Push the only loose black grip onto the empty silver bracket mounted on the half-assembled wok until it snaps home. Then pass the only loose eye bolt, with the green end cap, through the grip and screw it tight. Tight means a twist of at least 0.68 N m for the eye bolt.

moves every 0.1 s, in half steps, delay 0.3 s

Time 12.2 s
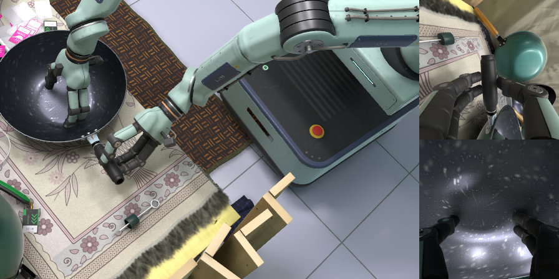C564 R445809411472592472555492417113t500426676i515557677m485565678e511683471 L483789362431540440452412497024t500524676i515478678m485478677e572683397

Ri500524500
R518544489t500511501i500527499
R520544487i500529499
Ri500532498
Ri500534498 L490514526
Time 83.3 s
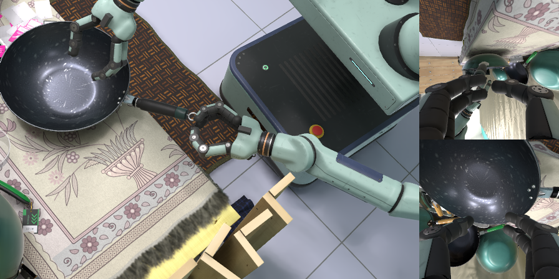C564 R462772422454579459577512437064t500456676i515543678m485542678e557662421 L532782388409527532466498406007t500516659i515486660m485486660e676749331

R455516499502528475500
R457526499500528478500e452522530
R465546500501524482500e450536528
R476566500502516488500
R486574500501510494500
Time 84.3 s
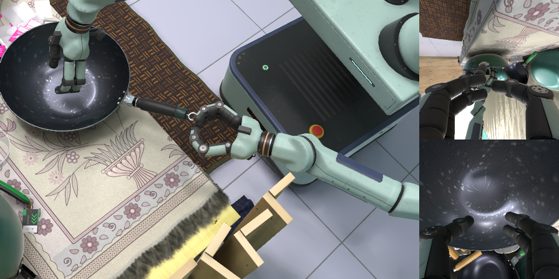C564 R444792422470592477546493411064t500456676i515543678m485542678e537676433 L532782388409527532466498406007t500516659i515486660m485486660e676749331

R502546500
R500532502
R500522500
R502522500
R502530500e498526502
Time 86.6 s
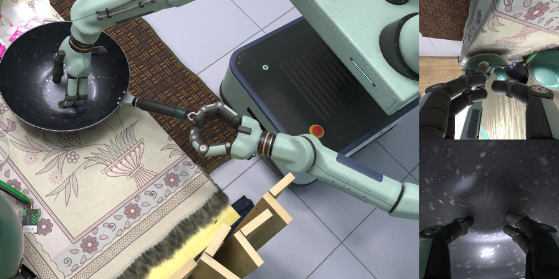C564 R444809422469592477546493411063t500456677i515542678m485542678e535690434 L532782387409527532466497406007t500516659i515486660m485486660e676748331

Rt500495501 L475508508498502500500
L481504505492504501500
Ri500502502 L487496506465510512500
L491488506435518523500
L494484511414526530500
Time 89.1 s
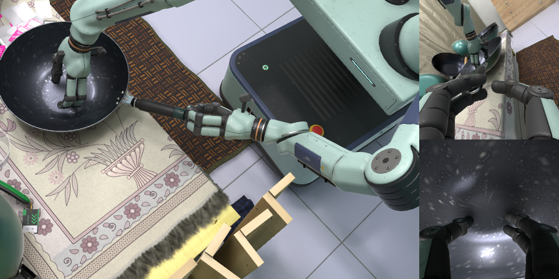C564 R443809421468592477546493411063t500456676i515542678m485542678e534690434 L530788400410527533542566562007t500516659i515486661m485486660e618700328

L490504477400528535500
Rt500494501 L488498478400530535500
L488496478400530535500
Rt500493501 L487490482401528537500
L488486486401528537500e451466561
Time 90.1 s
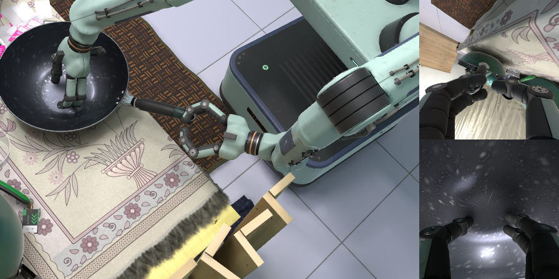C564 R443809421469592477546493411063t500456677i515542678m485542678e534690434 L525786390410527533476532408007t500516659i515486660m485486660e590680354

hold
Ri500507502
hold
L498504500m500501500
L498506502
hold
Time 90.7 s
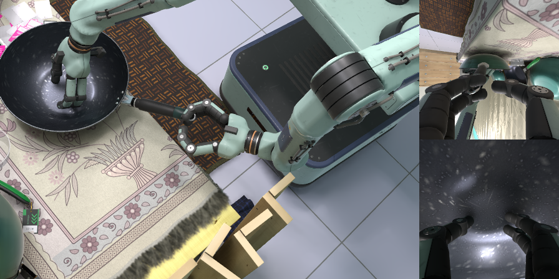C564 R443809421468592477546494411063t500456676i515542678m485542678e534691434 L525784389409527533468508406008t500516659i515486660m485486660e586677360

Rt500494501i500508502 Lm500500499
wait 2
L502510498525492490500
L508514497548484482500
L519512495552484481500
L527506493544488485500m500500501
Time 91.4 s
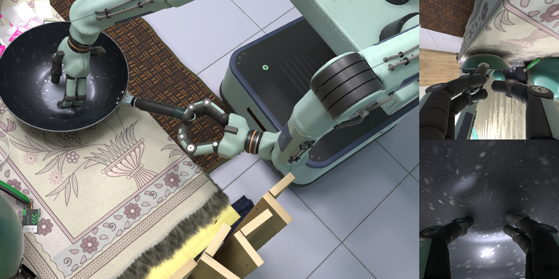C564 R443809421468592477546493411063t500456676i515542678m485542678e534691434 L525785390410527533469511406007t500516659i515486660m485486659e586677360

L527502493534490486500i500501500
Ri500509503 L525502494532490487500
L521506503557482478500e532514462
Rt500494502 L516514510588474469500e541530453
L513514518603470463500
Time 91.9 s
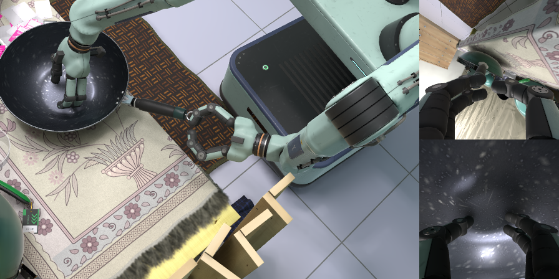C564 R443809421469592477546493411063t500456676i515542678m485542678e534691434 L531786389409528532486552415007t500516659i515486660m485486660e593680350

L512512522607470462500
L510506523607468462500
Ri500509502 L506500523605468462500
L504494526605470462500e554532461
L504490524607470462500e555532465
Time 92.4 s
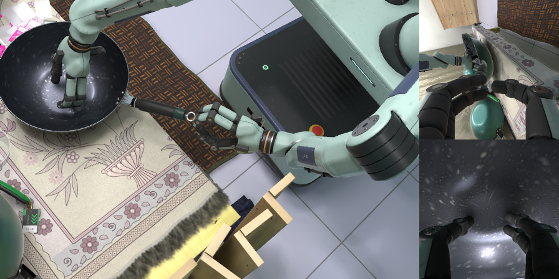C564 R443809421469592477546493411063t500457677i515542678m485542678e534690434 L535789392409527532523596484007t500516659i515486660m485486660e605687337

L501486518607468462500
L499482516607468462500
Rt500493501i500509501 L496478511605470462500
L493478507605470462500
L492478501605468462500
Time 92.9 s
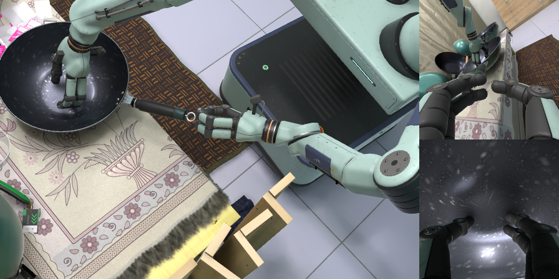C564 R443809421469592477546493411063t500457677i515543678m485542678e534690434 L536786398409527532542550576007t500516659i515486660m485486660e621697326

L491478495607468462500e576552481
L490478489607468462500
L488482486605468462500
Ri500508502 L487486482605468462500
Rt500492502 L486492478606468464500
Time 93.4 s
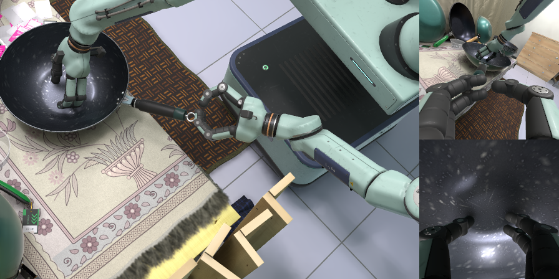C564 R443809421469592477546493411063t500457676i515543678m485542678e534691434 L535779399409528532515450585007t500516659i515486660m485486660e640709319

L488498476606468464500
L490502473605468462500e556564519
Rt500491501i500507502 L492508473605468462500e546554521
L494514477605468462500
L496518478605468462500
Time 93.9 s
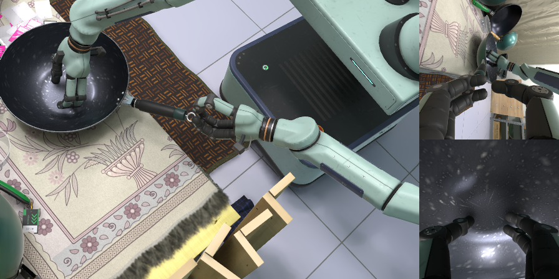C564 R443809421468592477546493411063t500458676i515543678m485542678e534691434 L532776394409528532472404502007t500516659i515486660m485486660e660727320

L497522482605468462500
L500524488603468463500
L503528491603468463500
L503528495605468462500
L502528502599470463500
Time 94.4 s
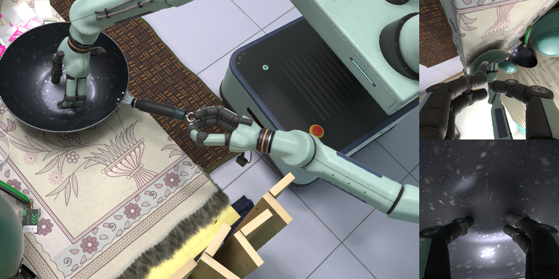C564 R443809421469592477546493411063t500457676i515543678m485542678e534690434 L531780388409527532459462417007t500516659i515486660m485486660e671741326

Rt500491502 L491522508567480475500
L479518509531490489500
L475514510510496496500
L475510510
L477508508494502501500
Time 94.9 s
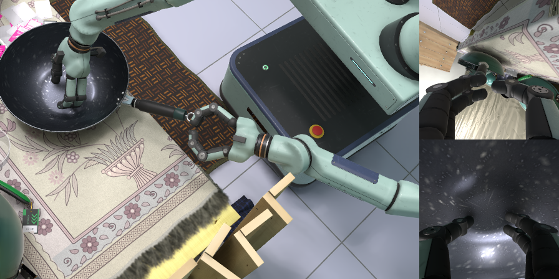C564 R443809421469592477546493411063t500457676i515543678m485542678e534690434 L530786388409527532482544412007t500516659i515486660m485486660e676753335

L482504503485506505500
L486494500456514515500
Rt500492502 L488488498425522524500i500499500e473466472
L488482502406528532500e470456466
L489478506398530535500m500498502e470454468
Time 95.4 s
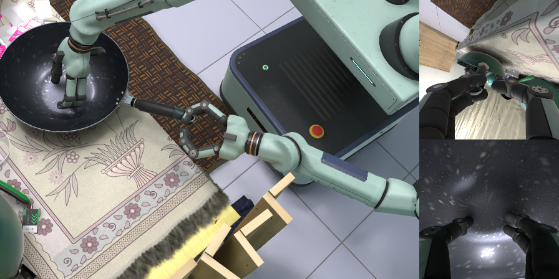C564 R443809421468592477546493411063t500456676i515542678m485542678e534690434 L525787390409527533479538410006t500516659i515487660m485487659e671755336

Ri500509502 L492478511397532537500e469456473
L494480515397532537500m500497502e468456475
Rt500493501 L497484521397532537500m500497503e466454475
L498486525397532537500i500498500e462448476
L500492524397532537500m500497503e456444479
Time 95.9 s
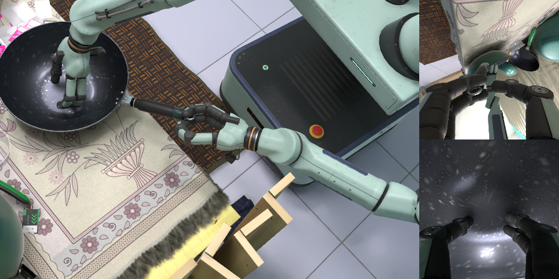C564 R443809421468592477546494411064t500456677i515542678m485542678e534691434 L524781391410528533458450425006t500516659i515487660m485487659e664745328

L502496526397532537500m500496503e450440480
Rt500494501 L505502528397532537500e443436483
Ri500510502 L507508527397532537500i500499501m500496503e433432489
Rt500495501 L506512523397532537500
L505516519397532537500m500496503
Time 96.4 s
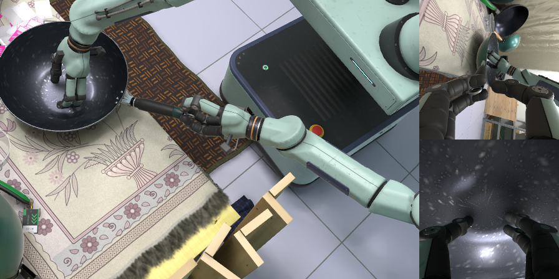C564 R443809421468592477546493411064t500455677i515542678m485542678e534691434 L525778397410528533475404512007t500516659i515486659m485487659e654730322

L505520517397532537500
L506524513397532537500i500500501
Rt500496501i500511502 L505528507397532537500m500496503e417442526
L503528504397532537500i500500501
L502528498396532535500
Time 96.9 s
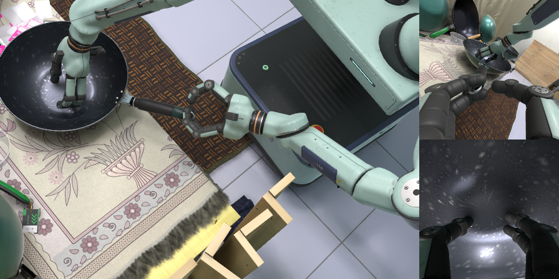C564 R443809421468592477546493411064t500455677i515542678m485542678e534691434 L527781402409527532517454587007t500516659i515485660m485486660e636712321

L499528492396532535500
Rt500497501 L496528488397532537500
Ri500511502 L495526485397530537500i500501500e432468546
L493520481396530535500m500497502
L490516477396532535500i500502500
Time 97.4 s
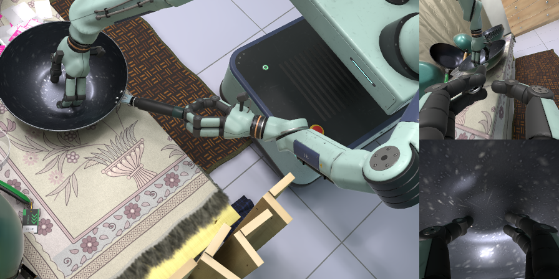C564 R443809421468592477546493412064t500455677i515542678m485542678e534691434 L529788401409527533542550575008t500516659i515485661m485485661e616699329

Rt500498501 L486510476396532535500m500499501
Ri500512502 L486506476394530536500i500503499e441464558
L484500478394530536500
L485496480396530535500m500500501
L483492483396530535500m500500501
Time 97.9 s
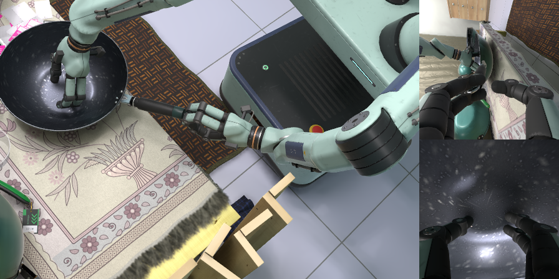C564 R443809421468592477546493411064t500455677i515542678m485542678e534691434 L528791395409527533524596488009t500516659i515485661m485484661e601690340

L483488485394530536500i500502499
Rt500498501 L484484490394532536500m500501501e455468572
Ri500510502 L487484494402528534500e457474574
L489492498439518522500m500501501
Rt500498501 L494500499475506508500
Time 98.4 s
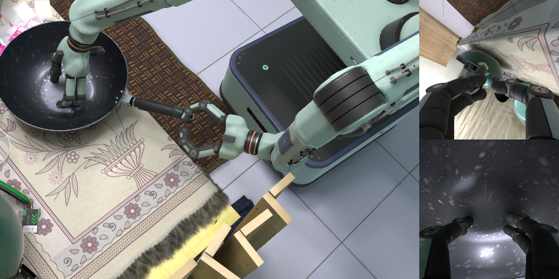C564 R443809421468592477546494411065t500456677i515543678m485542678e534691435 L525787390409527533482546413008t500516659i515486660m485484660e588681355

hold
L496506501
L496508501504498497500
Ri500509502 L500512500525492490500i500499500m500499502
Rt500499501 L506516497546486482500
